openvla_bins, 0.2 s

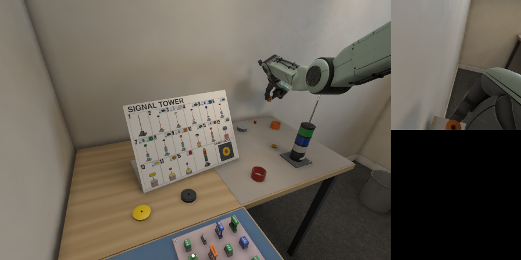R 425 -186 1079, -15 58 80, 96 -10 25, 7, tips 20 37 149, 21 73 151, 8 54 76, -13 52 68. Base. Camera 515, 4 -87 -50

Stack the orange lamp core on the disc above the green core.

129 117 122 128 128 128 0 128 128 128 128 128 128 128 128 128 128 128 128 128 128 128
